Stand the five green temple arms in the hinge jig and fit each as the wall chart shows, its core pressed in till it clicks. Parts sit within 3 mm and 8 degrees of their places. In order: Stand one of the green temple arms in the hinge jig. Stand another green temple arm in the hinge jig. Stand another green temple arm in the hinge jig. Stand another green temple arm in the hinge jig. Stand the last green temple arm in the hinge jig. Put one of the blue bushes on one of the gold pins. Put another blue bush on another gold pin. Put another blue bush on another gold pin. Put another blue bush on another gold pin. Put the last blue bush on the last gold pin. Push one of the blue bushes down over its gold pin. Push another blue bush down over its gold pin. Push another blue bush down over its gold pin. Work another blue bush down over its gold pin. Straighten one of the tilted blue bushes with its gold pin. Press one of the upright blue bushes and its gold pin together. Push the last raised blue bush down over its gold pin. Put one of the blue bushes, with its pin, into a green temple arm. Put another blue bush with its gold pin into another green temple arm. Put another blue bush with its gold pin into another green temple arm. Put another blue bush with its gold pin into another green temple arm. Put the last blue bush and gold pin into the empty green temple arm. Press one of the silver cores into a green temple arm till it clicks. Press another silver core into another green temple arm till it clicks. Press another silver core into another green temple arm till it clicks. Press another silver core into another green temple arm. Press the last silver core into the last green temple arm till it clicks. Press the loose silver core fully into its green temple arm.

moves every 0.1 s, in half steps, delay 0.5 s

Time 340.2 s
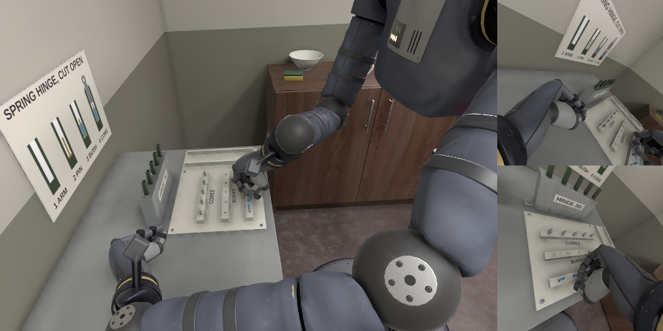C536 R497619387500600500423500563000t518541605i519553609m507543568r490541561l479540555e552594440 L455608349530534589595500468000t514461623i521452625m504451625r488449622l472447610e537567296

Rt500500499i500499500
Rt500502499i500498499m500500498r500500498l501500499
Rm500500497r500500497l501500497
Rm500500497r500500497
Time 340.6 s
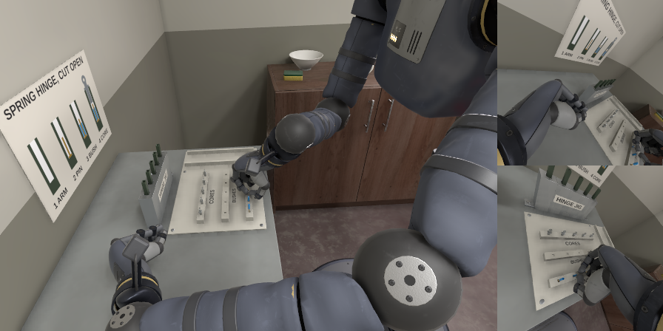C536 R497619387500600500423500563000t518540606i520553608m507543574r490540565l478539559e553594440 L455608349530534589595500468000t514461623i522452625m504451625r488449622l472447610e537567296

Rm500500497r500501498
Ri500498499m500500497r500501498l500501498 Li500498500
hold
R500502500
hold
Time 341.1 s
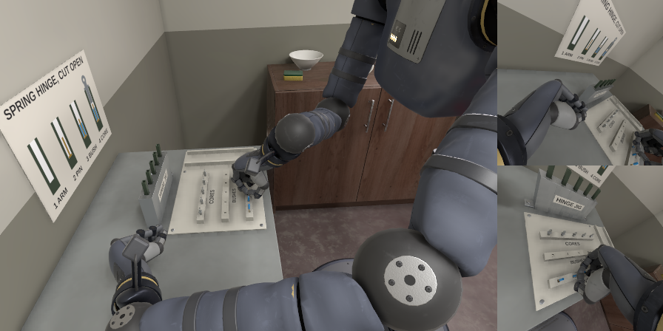C536 R497619387500600500423500563000t517541606i519552608m507543571r490540563l479539556e553594440 L455608349530534589595500468000t514461623i522452625m504451625r488449622l472447610e537567296

R502502500
Rm500500499
R500502500r500500499
hold
hold
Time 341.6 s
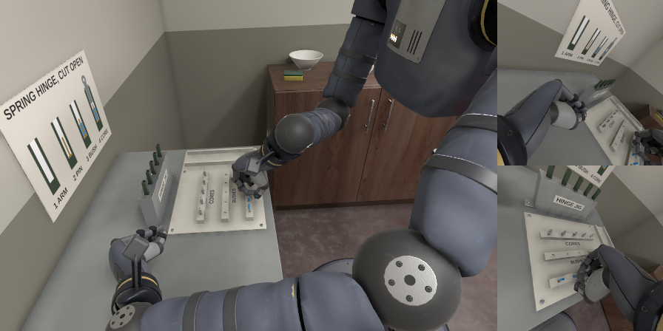C536 R497619387500600500423500563000t517541606i519552608m507543569r490541561l479540555e553594440 L455608349530534589595500468000t514461623i522452625m504451625r488449622l472447610e537567296

hold
hold
hold
R502500500
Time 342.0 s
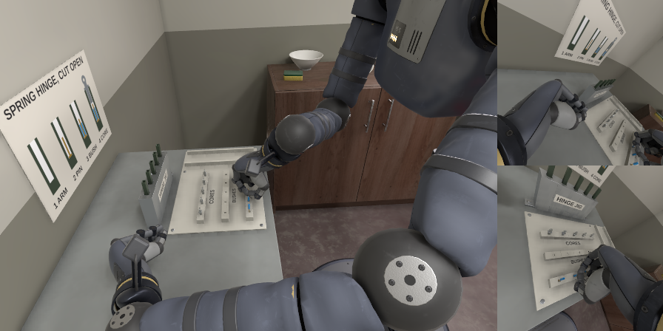C536 R497619387500600500423500563000t517541606i519552608m507543568r490541560l479540555e553594440 L455608349530534589595500468000t514461623i522452625m504451625r488449622l472447610e537567296

hold
R502500500
hold
R500502500e494498504
Re492498506
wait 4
Rt500501499
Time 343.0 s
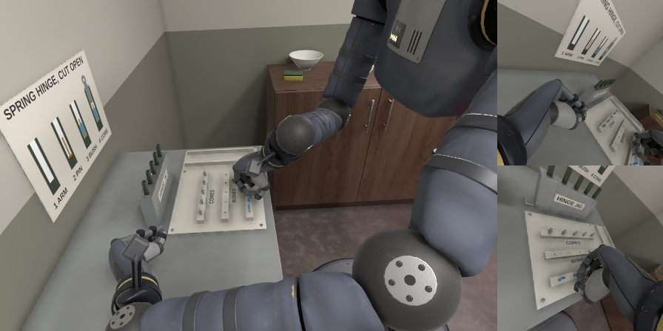C536 R497620387500600500423500563000t517541606i519552608m507543568r490541560l479540555e552594440 L455608349530534589595500468000t514461623i522452625m504451625r488449622l472447610e537567296

hold
hold
R502500500i500499499
hold
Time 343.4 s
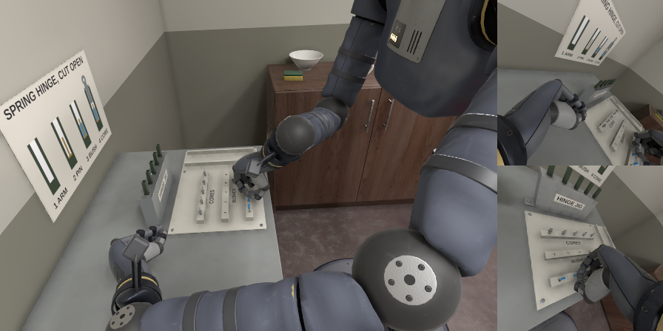C536 R497620387500600500423500563000t517541606i519552608m507543568r490541560l479540555e552594440 L455608349530534589595500468000t514461623i522452625m504451625r488449622l472447610e537567296

hold
hold
R500502500
hold
R502504500e494500506
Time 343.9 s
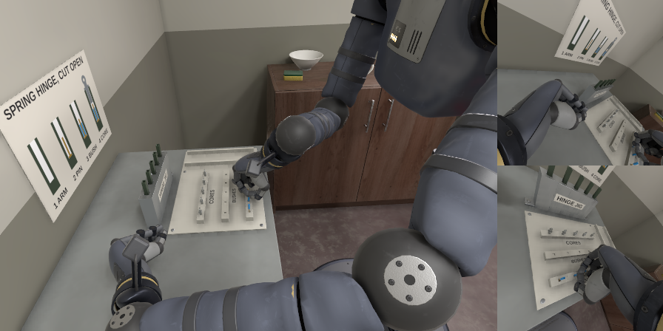C536 R497620387500600500423500563000t517540606i519552608m507543568r490541560l479540555e552594440 L455608349530534589595500468000t514461623i522452625m504451625r488449622l472447610e537567296

R502508500e490498509
R500508500e492498508
R500510500e494500506
R502514500t500503499i500498500e498500504
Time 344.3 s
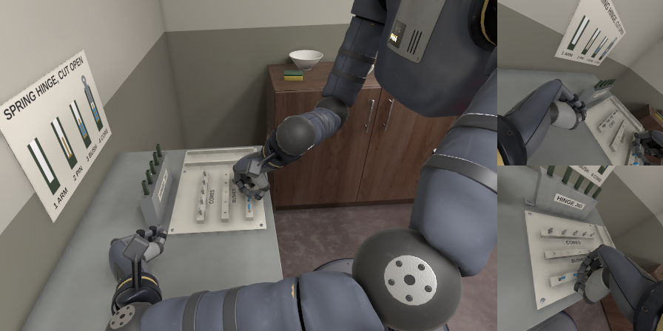C536 R497620387500600500423500563000t517540606i519552607m507543568r490541560l479540555e552594440 L455608349530534589595500468000t514461623i522452625m504451625r488449622l472447610e537567296

R502516500
Rt501503500
hold
hold
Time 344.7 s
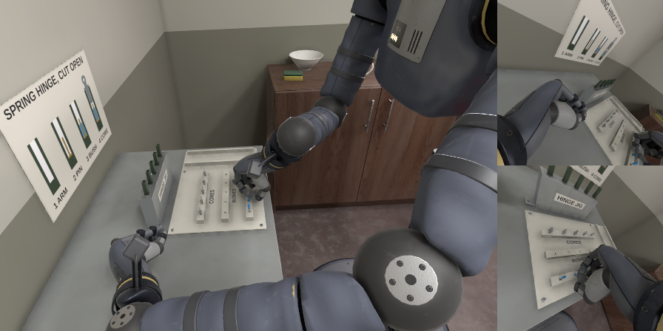C536 R498620387500600500423500563000t517540605i519552606m507543568r490541560l479540555e550594441 L455608349530534589595500468000t514461623i522452625m504451625r488449622l472447610e537567296

hold
hold
hold
R496514504
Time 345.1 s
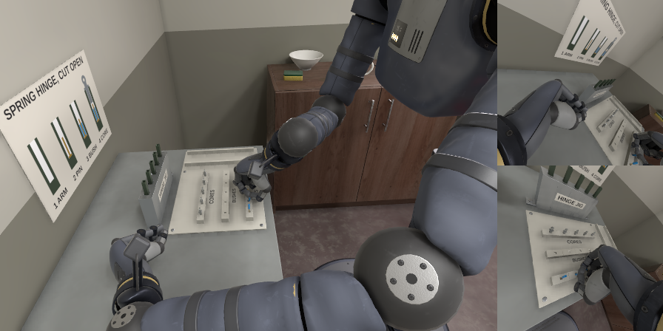C536 R498620387499600500423500563000t517540605i519552606m507543568r490541560l479540555e550593442 L455608349530534589595500468000t514461623i522452625m504451625r488449622l472447610e537567296

hold
hold
R498514504
hold
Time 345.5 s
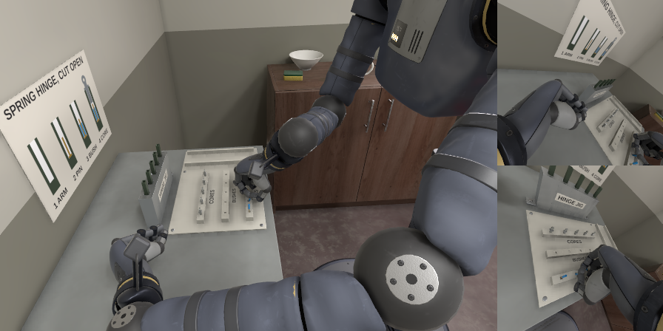C536 R498620386499600500423500563000t517540605i519552606m507543568r490541560l479540555e550594442 L455608349530534589595500468000t514461623i522452625m504451625r488449622l472447610e537567296

R500514502
hold
hold
hold
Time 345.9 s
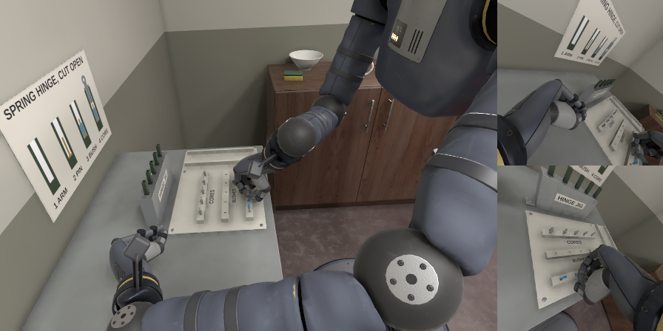C536 R497620387499600500423500563000t517540605i519552606m507543568r490541560l479540555e550593442 L455608349530534589595500468000t514461623i522452625m504451625r488449622l472447610e537567296

hold
R500518502
R502520502
R502522502
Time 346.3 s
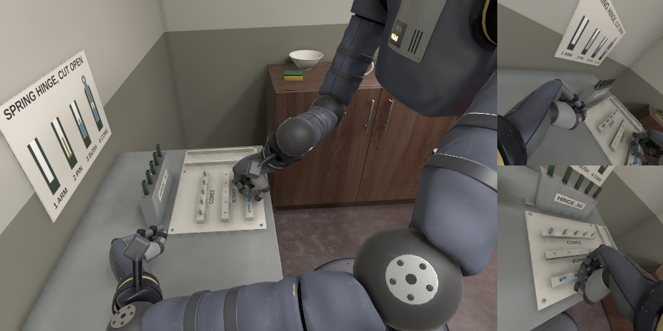C536 R497620387499600500423500563000t517540605i519552606m507543568r490541560l479540555e550593442 L455608349530534589595500468000t514461623i522452625m504451625r488449622l472447610e537567296

R502524502
R502526502
hold
R502526504 Li500498500
hold
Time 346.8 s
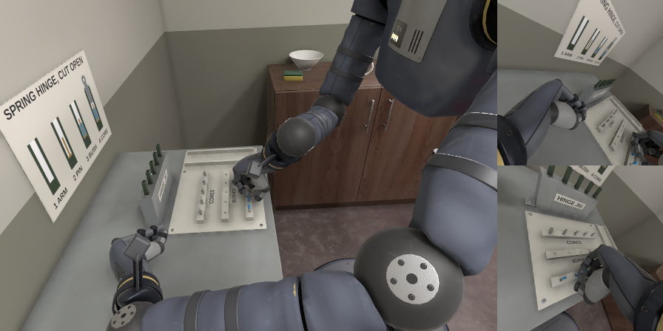C536 R497621387499600499423500563000t517541604i519552605m507543568r490541560l479540555e550593442 L455608349530534589595500468000t514461623i522452625m504451625r488449622l472447610e537567296

hold
R502528502
R502532504
R502534504
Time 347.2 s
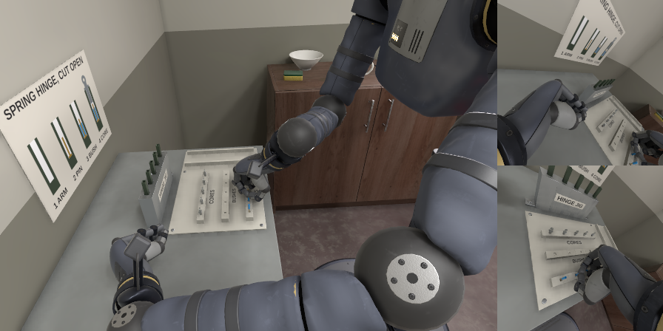C536 R497621387499600499423499563000t517541604i519552605m507543568r490541560l479540555e550594442 L455608349530534589595500468000t514461623i521452625m504451625r488449622l472447610e537567296

R502536504
R502538504
R502538504
hold
hold
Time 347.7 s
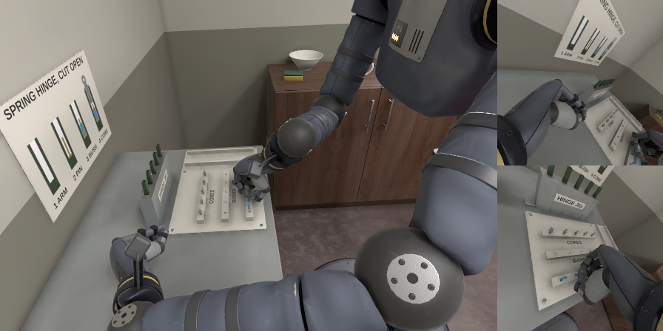C536 R497621387498600499423499563000t517541603i520552604m507543568r490541560l479540555e550594442 L455608349530534589595500468000t514461623i521452625m504451625r488449622l472447610e537567296

R502540504
R502542504
R502544504 Li501497500
R502546504
R502546504
R502542504
hold
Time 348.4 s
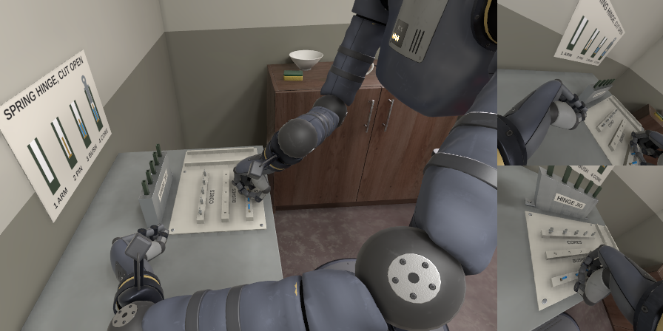C536 R497621387498600498423499564000t517540602i520553603m507543568r490541560l479540555e551594442 L455608349530535589595500468000t514461623i521452625m504451625r488449622l472447610e537567296

hold
hold
R502532504
R502524502
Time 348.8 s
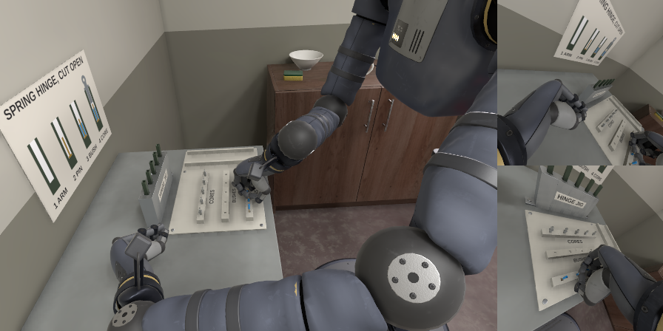C536 R497622387497600498423499564000t517540602i520553603m507543568r490541560l479540555e551594442 L455608349530535589595500468000t514461623i522452625m504451625r488449622l472447610e537567296

R500516502 Li500498500
R500510502
R502506500
R502502500t501502501i500498501
R500498500t500500499i500499499
